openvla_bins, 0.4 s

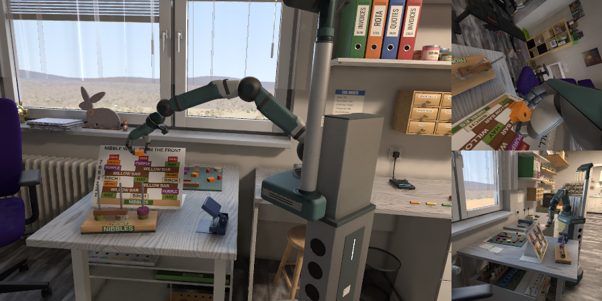R -384 3 1272, -14 81 56, -96 3 -28, 33, tips 15 22 124, 24 69 125, 6 70 125. Base. Camera 1341, 4 -97 -23

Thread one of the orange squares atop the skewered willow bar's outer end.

87 165 102 128 114 125 48 128 128 128 128 128 128 128 128 128 128 128 128
